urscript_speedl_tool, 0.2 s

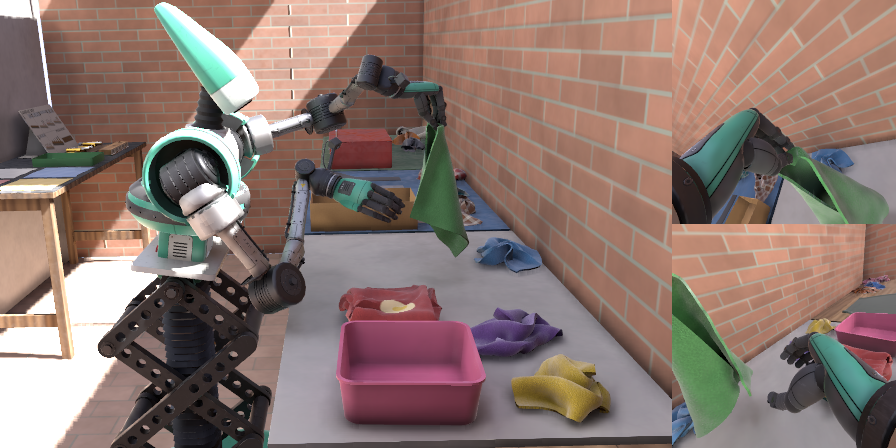R 125 384 1544, 80 56 23, 41 -23 -88, 56, tips 15 11 125, 21 82 125, 4 82 125, -13 83 122, -27 85 109. L 248 196 1623, 42 89 19, -81 46 -37, 0, tips 12 -36 125, 22 -52 126, 2 -51 126, -13 -50 123, -28 -49 110. Base. Camera 600, -1 27 96, 100 2 0

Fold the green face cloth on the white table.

speedl(in_tool([0.017, -0.017, 0.022, -0.28, 0.12, 0.22]), a=5) # right
rq_move(108) # right
set_thumb([0.000, 0.000, 0.000]) # right
set_index([0.000, 0.000, 0.000]) # right
set_middle([0.000, 0.000, 0.000]) # right
set_ring([0.000, 0.000, 0.000]) # right
set_little([0.000, 0.000, 0.000]) # right
speedl(in_tool([0.034, -0.006, 0.003, -0.01, -0.12, -0.24]), a=5) # left
rq_move(255) # left
set_thumb([0.000, 0.000, 0.000]) # left
set_index([0.000, 0.000, 0.000]) # left
set_middle([0.000, 0.000, 0.000]) # left
set_ring([0.000, 0.000, 0.000]) # left
set_little([0.000, 0.000, 0.000]) # left
set_base([0.000, 0.000, 0.00])
